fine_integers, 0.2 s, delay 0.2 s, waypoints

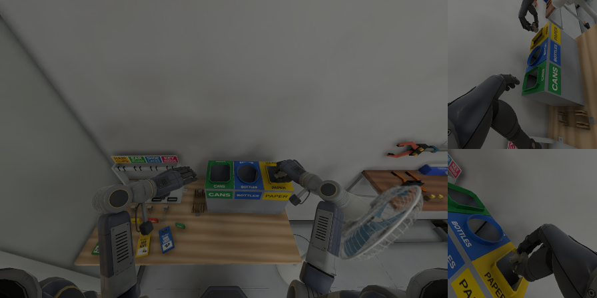R 539 -245 1116, 47 11 -87, 77 42 47, 14, tips 16 27 125, 21 55 126, 4 57 126, -13 51 123, -28 51 109. L 446 172 1148, 46 0 -89, -48 84 -25, 96, tips 15 22 118, 21 -116 118, 4 -116 119, -13 -117 116, -28 -114 95. Base. Head 0 42. Camera 117 0 1649, 74 0 -67, 0 -100 0
53881,-24527,111650,14329,23332,5023,1376,1562,2724,12497,2122,5525,12562,427,5674,12559,-1309,5082,12254,-2801,5135,10947,44590,17187,114750,-7522,25695,-1846,9600,1521,2171,11751,2103,-11572,11846,400,-11582,11941,-1263,-11678,11611,-2840,-11374,9540,0,0,0,0,7344

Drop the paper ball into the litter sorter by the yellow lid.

59155,-24980,108746,14590,23071,5117,0,1520,3166,12433,2107,5321,12496,438,5589,12563,-1280,4945,12197,-2794,5132,10948,38989,22925,116281,-8898,25309,-2102,9600,1525,2183,11745,2116,-11613,11743,406,-11585,11935,-1258,-11675,11616,-2841,-11376,9549,41,14,-9,-20,7322
